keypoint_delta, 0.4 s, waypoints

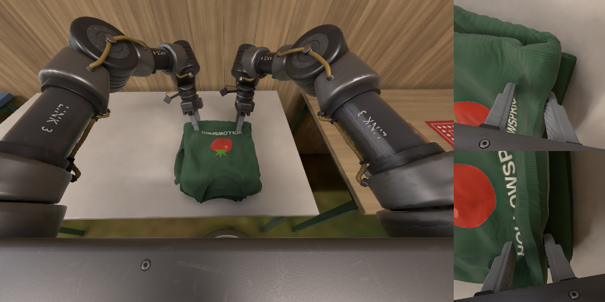R 50 485 471, -15 93 -34, -8 33 94, 36. L -130 485 477, 16 93 -34, 7 33 94, 36. Base. Head 0 55. Camera 579, 0 82 57, 100 0 0

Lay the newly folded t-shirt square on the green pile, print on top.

R500491523500517529499502533 L500491524500502532500516528 B500500500
